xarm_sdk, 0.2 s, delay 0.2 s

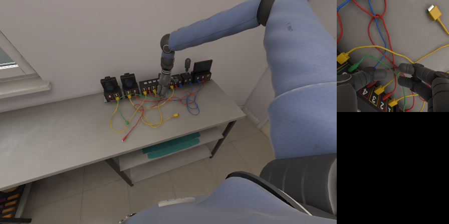R 830 -230 82, 7 9 -99, -75 67 1, 20, tips 0 -22 159, 15 21 160, -15 21 160. Base. Head -19 49. Camera 132 -30 710, 62 -21 -76, -32 -95 0
arm.set_servo_cartesian([829.9, -229.5, 82.2, 179.5, 6.8, -131.8])
arm.set_gripper_position(113)
arm.move_thumb(0.0, -21.9, 158.8)
arm.move_index(15.2, 20.5, 160.1)
arm.move_middle(-15.2, 21.3, 160.4)
base.move(0.0, 0.0, 0.0)
head.move(-18.6, 48.8)

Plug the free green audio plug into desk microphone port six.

arm.set_servo_cartesian([800.4, -151.7, 82.4, 179.4, 6.2, -91.9])
arm.set_gripper_position(114)
arm.move_thumb(0.0, -21.8, 158.8)
arm.move_index(15.2, 20.4, 160.2)
arm.move_middle(-15.2, 21.0, 160.3)
